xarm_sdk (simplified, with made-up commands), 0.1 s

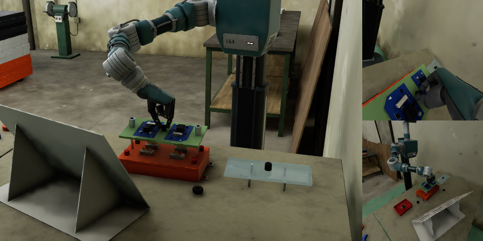R 566 -50 141, -2 8 -100, -51 86 8, 2, tips 17 35 125, 16 58 126, 6 45 62, -10 43 56, -20 38 54. Base. Camera 1604 543 624, -83 -43 -37, -46 89 0
arm.set_servo_cartesian([565.6, -49.8, 141.4, 175.6, 1.1, -149.5])
arm.set_gripper_position(15)
arm.move_thumb(16.9, 35.2, 124.8)
arm.move_index(15.7, 58.2, 126.1)
arm.move_middle(6.4, 45.4, 62.5)
arm.move_ring(-10.0, 43.1, 56.2)
arm.move_little(-20.1, 37.9, 54.0)
base.move(0.0, 0.0, 0.0)

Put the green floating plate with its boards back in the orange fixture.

arm.set_servo_cartesian([565.6, -50.2, 125.8, 175.6, 1.0, -149.5])
arm.set_gripper_position(0)
arm.move_thumb(17.9, 51.4, 119.3)
arm.move_index(18.9, 41.5, 120.1)
arm.move_middle(6.4, 45.5, 62.5)
arm.move_ring(-10.3, 42.7, 55.8)
arm.move_little(-19.5, 38.4, 53.9)
